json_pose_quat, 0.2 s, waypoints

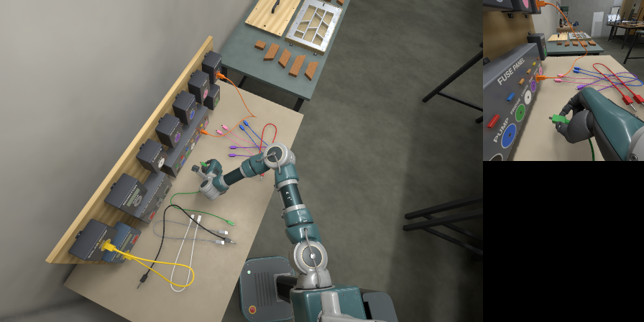R 373 -630 89, 44 -43 -78, -70 -72 0, 1, tips 15 36 123, 16 58 125, 6 45 63, -10 43 56, -22 41 51. Base. Camera 331 -169 1211, -11 -39 -91, -99 9 9
{"arm": {"position": [0.373, -0.630, 0.089], "rotation": [0.125, 0.875, -0.354, 0.305], "gripper": 0.001, "thumb": [0.015, 0.036, 0.123], "index": [0.016, 0.058, 0.125], "middle": [0.006, 0.045, 0.063], "ring": [-0.010, 0.043, 0.056], "little": [-0.022, 0.041, 0.051]}, "base": [0.000, 0.000, 0.000]}

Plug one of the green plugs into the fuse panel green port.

{"arm": {"position": [0.391, -0.659, 0.089], "rotation": [0.091, 0.906, -0.262, 0.320], "gripper": 0.000, "thumb": [0.020, 0.066, 0.108], "index": [0.022, 0.028, 0.109], "ring": [-0.011, 0.043, 0.056], "little": [-0.021, 0.041, 0.052]}, "base": [0.000, 0.000, 0.001]}
